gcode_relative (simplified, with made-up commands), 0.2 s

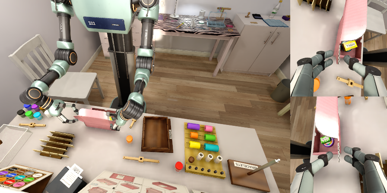R 516 -112 134, -16 55 -82, 98 1 -19, 25, tips 0 -22 145, 12 20 147, -12 20 146. L 514 117 135, -17 -54 -82, -96 -11 27, 24, tips 0 20 145, 12 -20 146, -12 -21 146. Base. Camera 908 347 817, -66 -10 -74, -15 99 1

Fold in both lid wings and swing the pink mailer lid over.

T1 G91 G1 X0.2 Y0.4 Z-0.6 A0.0 B0.0 C0.0 S25.5
T1 M100 (index) 0.0 1.2 0.6
T2 G91 G1 X0.0 Y0.0 Z-0.9 A0.0 B0.0 C0.0 S25.7
T2 M100 (thumb) 0.0 1.2 1.4
T2 M100 (index) 0.0 -1.0 1.3
T2 M100 (middle) 0.0 0.2 1.3
